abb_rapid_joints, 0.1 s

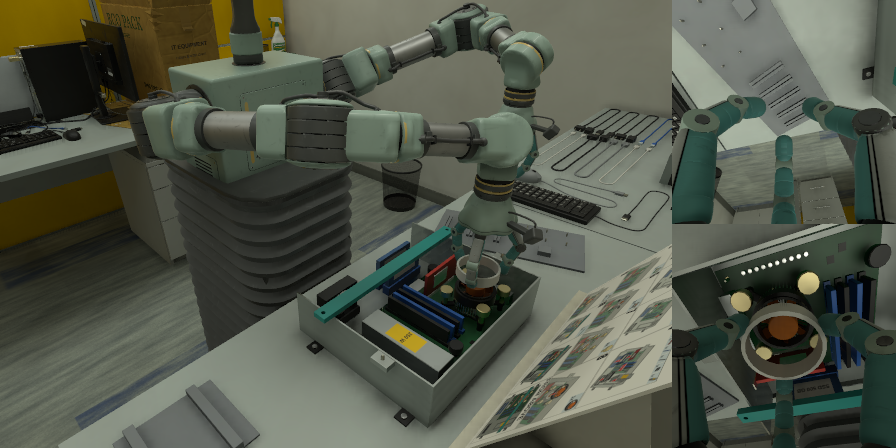R joints 100 -7 -106 59 -102 96 -11, 549 96 112, 0 0 -100, -70 -71 0, 69, tips 0 -42 146, 36 21 146, -37 22 146. L joints 128 59 -125 107 -104 99 -64, 449 358 184, 0 -1 -100, 27 -96 1, 39, tips 0 28 147, 24 -14 147, -24 -14 146. Torso joints 315. Base. Camera 833 -525 587, -62 59 -51, 70 72 -2
T_ROB_R: MoveAbsJ [99.8,-7.3,-106.1,59.0,-101.9,96.1,-10.9], vmax, fine, tool0;
T_ROB_R: g_MoveTo 69.1;
T_ROB_R: Set_thumb [0.0,-42.3,146.2];
T_ROB_R: Set_index [36.3,20.7,146.2];
T_ROB_R: Set_middle [-37.5,22.2,146.2];
T_ROB_L: MoveAbsJ [127.6,59.1,-125.1,107.3,-103.6,99.4,-63.8], vmax, fine, tool0;
T_ROB_L: g_MoveTo 39.1;
T_ROB_L: Set_thumb [0.0,27.6,146.5];
T_ROB_L: Set_index [23.8,-13.6,146.6];
T_ROB_L: Set_middle [-23.9,-13.7,146.1];
Set_torso [314.6];
Set_base [0.0,0.0,0.0];

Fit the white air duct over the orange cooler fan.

T_ROB_R: MoveAbsJ [99.3,-7.5,-106.0,59.0,-102.1,95.5,-10.3], vmax, fine, tool0;
T_ROB_R: g_MoveTo 54.2;
T_ROB_R: Set_thumb [0.0,-25.2,142.1];
T_ROB_R: Set_index [14.9,8.4,139.6];
T_ROB_R: Set_middle [-16.8,9.6,140.0];
T_ROB_L: g_MoveTo 39.6;
T_ROB_L: Set_thumb [0.0,27.7,146.5];
T_ROB_L: Set_index [24.2,-13.7,146.7];
T_ROB_L: Set_middle [-24.3,-13.8,146.2];
Set_base [0.0,-0.1,0.0];
